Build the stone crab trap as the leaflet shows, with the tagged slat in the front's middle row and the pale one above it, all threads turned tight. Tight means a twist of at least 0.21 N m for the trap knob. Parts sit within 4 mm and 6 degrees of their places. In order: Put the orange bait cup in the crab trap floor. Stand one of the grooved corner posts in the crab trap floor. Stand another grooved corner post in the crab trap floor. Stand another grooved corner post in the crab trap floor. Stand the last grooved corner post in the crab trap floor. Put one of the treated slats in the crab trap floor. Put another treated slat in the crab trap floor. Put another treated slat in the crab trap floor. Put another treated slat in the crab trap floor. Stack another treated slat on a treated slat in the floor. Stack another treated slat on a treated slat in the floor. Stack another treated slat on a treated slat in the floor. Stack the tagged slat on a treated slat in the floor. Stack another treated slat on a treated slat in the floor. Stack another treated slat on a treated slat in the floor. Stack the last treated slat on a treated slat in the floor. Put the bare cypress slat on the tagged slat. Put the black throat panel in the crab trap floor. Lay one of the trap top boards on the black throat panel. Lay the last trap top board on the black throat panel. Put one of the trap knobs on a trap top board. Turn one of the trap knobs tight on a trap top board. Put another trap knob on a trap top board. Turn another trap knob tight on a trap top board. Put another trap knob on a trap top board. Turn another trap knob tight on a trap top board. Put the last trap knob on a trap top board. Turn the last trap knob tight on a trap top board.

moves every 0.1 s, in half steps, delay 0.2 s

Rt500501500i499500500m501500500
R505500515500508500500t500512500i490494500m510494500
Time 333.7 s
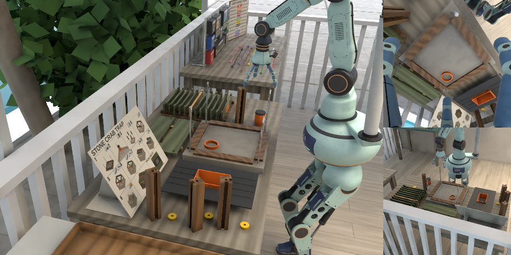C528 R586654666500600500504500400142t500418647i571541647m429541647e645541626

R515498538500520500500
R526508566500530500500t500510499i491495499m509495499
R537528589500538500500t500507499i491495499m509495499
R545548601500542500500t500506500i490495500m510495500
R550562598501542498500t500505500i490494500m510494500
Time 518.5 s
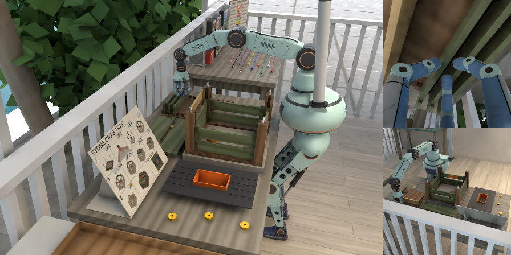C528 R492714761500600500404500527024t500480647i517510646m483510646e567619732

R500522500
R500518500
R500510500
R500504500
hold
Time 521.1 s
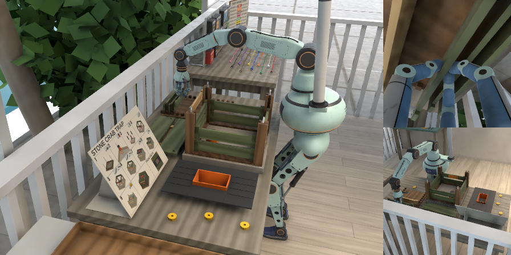C528 R492711760499600501404499528005t500484646i508506644m497506645e568616732

R500472500
Rm515486488
hold
hold
R500474489
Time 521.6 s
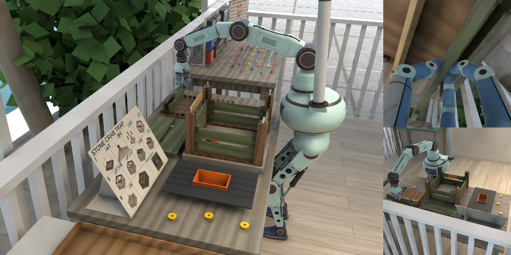C528 R492699760500600501404499528005t500484646i508506644m496506645e569609732

R499448476498500499500
R498428450
R497420424499500497500
R495418406
R496424400499500497500
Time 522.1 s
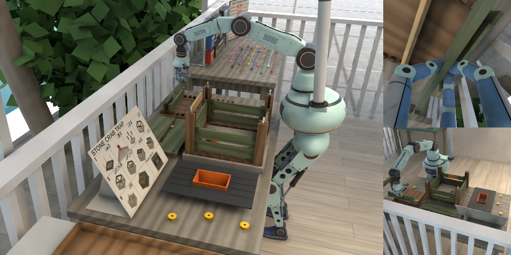C528 R491688752500600500404500528005t500484646i508506644m497506645e570602728

R497428396499500497500
R498432394499500497500
R506438391500500496500
R513442389
R517446389499500497500t500517491m514486488
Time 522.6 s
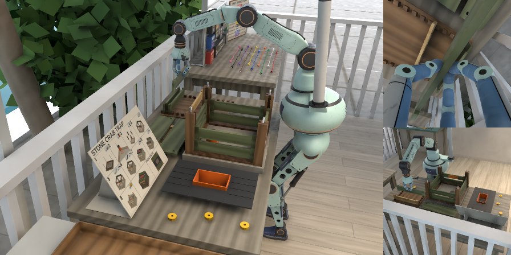C528 R491668724502600500404502528005t500484646i508506644m497506645e573587714

R526452388
R533458386499500497500
R539462387
R546468387497502497500
R550474386
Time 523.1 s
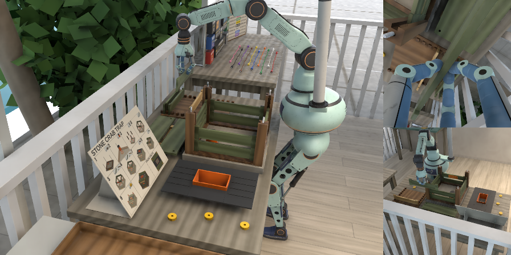C528 R498654693504600500404504528005t500484646i508506644m496505645e579576700

R552484387499500497500
R552494392500500496500
R543514410
R532536433499500497500m513485489
R519546462
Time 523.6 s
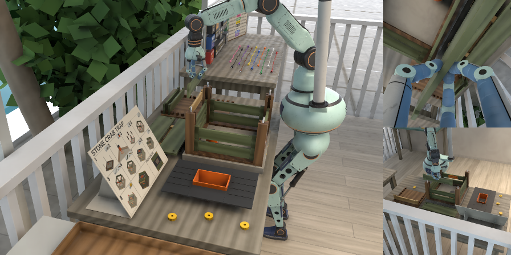C528 R512650663506600499404506529005t500484646i508506644m496505645e588567688

R505542487
R500526500498500499500
hold
hold
hold
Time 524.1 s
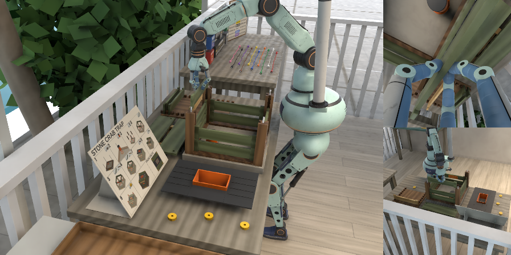C528 R515660656507600499405507529005t500484646i507506644m496505646e588568683

R500506500500498500500
R502514501500496500500
R502518501
R500518500
R500510500
hold
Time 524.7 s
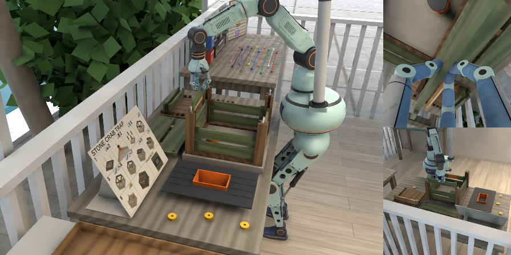C528 R515662656507600499404507527005t500484646i507506644m496505646e587569683

hold
R500500500
R500504500
R500520500
R498536499
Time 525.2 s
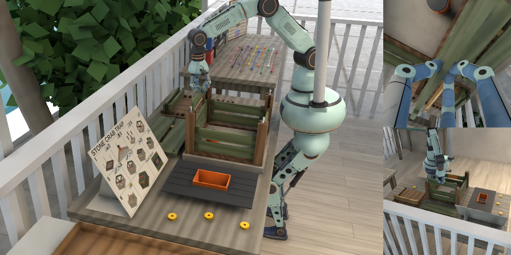C528 R515664656507600499404507527005t500484646i507506644m496505646e587569683

R499548497
R501552498
R502544501
R499528502t500514493i489493493m510490492
R500514500t500505498i496497498m503496498
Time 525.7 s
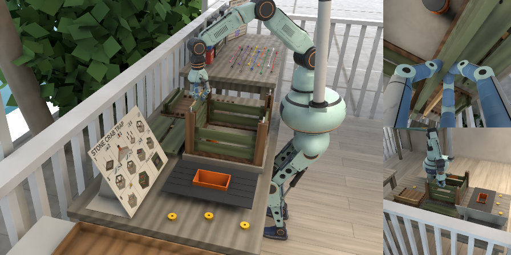C528 R515675655507600499404507527005t500484646i507506644m496505646e584573682

Rt500499500i501500500m499500500
Rt500497500i503501500m497501500
Rt500495500i504502500m496502500
Rt500495500i506503501m488505500
Rt500497500i506503502m487505501
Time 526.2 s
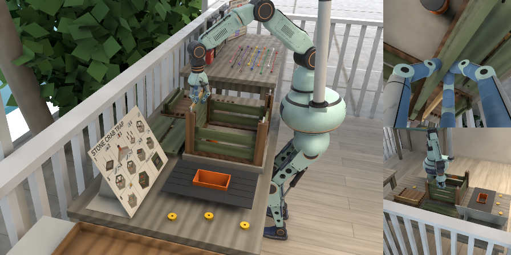C528 R515678655507600499404507527010t500481647i509507644m494507646e583574682

Rt500502500i505502502m491502501
hold
Rm500499500
Ri501500500
Ri501500500
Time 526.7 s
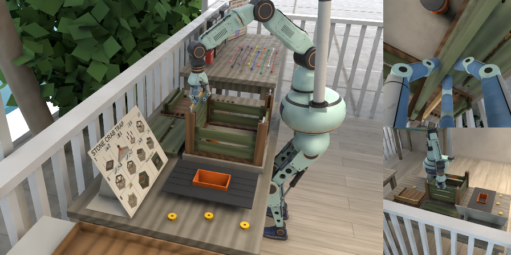C528 R515678655507600499404507527023t500480647i516510646m482510647e583574682

hold
R500494500
R500472500
R497450507
R479444539501500503500
R459452572502500505500
R448476598502500505500
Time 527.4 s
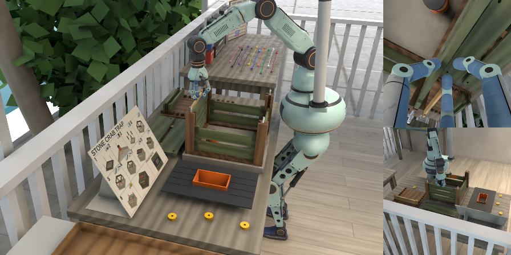C528 R515670657507600499404507527023t500480647i517510646m483510647e585572683

R441500610500500504500
R440514612500500504500
R442518613502500505500
R448524613502500505500
R452530614502500505500
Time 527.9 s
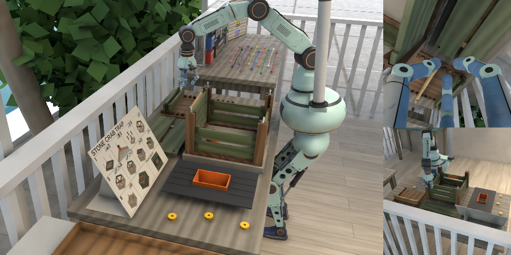C528 R499667685502600500404502527023t500480647i517510646m483510647e580575694

R458536615502500505500
R464540615502500505500
R473546616502500505500
R481552617502500505500
R488554615502500507500
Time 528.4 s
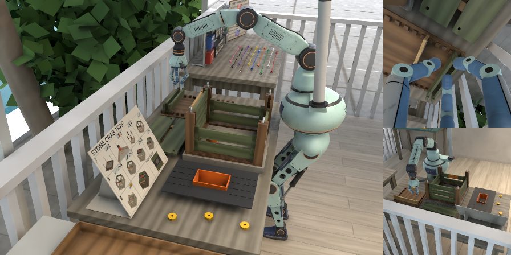C528 R487676717498600501404498527023t500480647i517510646m483510647e572588708

R492558610502500507500
R496564610504500506500
R496570606504500506500
R498578595502500505500
R498584578502500505500
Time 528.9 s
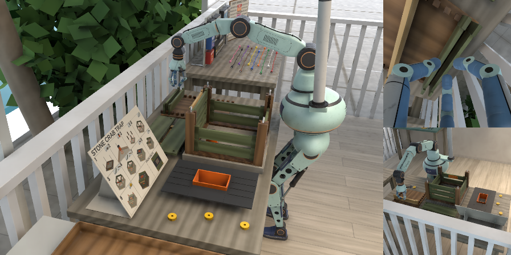C528 R484693749494600502404493527023t500480647i517510646m483510647e568603723

R497576548
R498558516501500503500
R499530502
R500510500
hold
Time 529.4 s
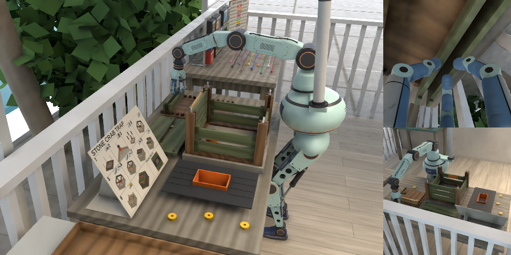C528 R484712763491600503404491527023t500480647i517510646m483510647e567621732

hold
R501512498
R503524499500502500500
R502530501
R502526501
R505520498
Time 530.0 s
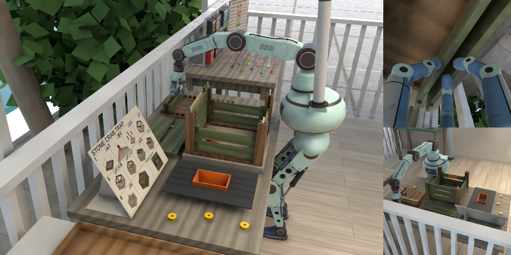C528 R484715763491600503404490527023t500480647i517510646m483510647e567623732

R510514497
hold
R503502499
hold
R500500500t500506500i496498500m504497500
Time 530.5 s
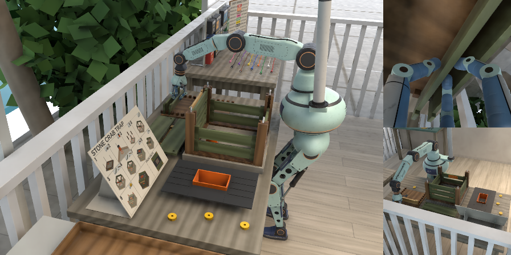C528 R485720763491600504404490528023t500480647i517510646m483510647e566624733

hold
Rt500506500i496498500m505497500
Rt500500499i500499500m505497500
Rt500500499i501500500m505496499
R500500500m506496499
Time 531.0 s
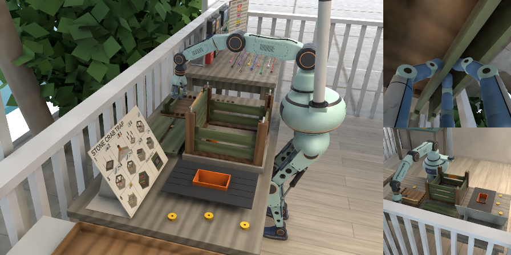C528 R485720762491600504404490528017t500484648i514509647m486509647e566624733

Rm506496499
hold
Rm506495499
Rt500504498i496497498m505495497
Rt500511495i488493494m512491492
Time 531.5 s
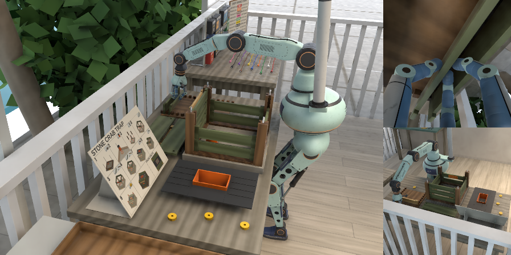C528 R485720762491600504404490528015t500483647i515509647m491507648e567624733

Rt500517492i482489489m518487486
R500488500t500518491i484490489m518487485
R502470501t500518491i486490490m516487487
R503446499m515486488
R503426499
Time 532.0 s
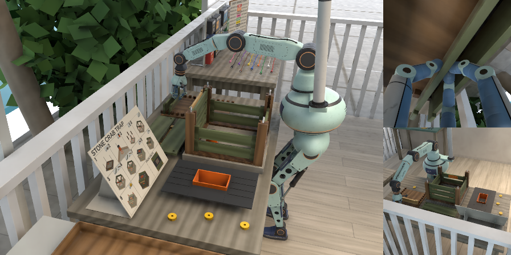C528 R485719762491600504404490528006t500484647i508506644m497506645e567623733

R501424498i486491491m514486488
R500438500
R500460500
hold
R500496500
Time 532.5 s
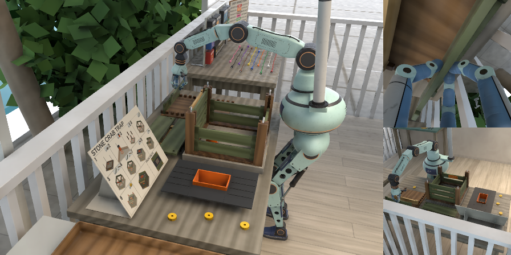C528 R486702762490599504404490528006t500484647i508506644m497506645e569610732

hold
hold
R503472499500492500500
R505442498503486499500m513485489
R510412497503478497500
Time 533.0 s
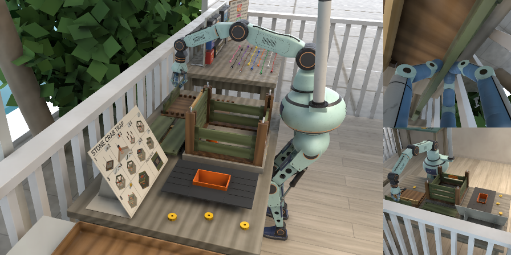C528 R486699762491600503404490527005t500484647i508506644m497506645e569609732

R513390494503472497500
R517380489503468497500
R522378481502466494500
R529382470502462494500
R535388458505458493500
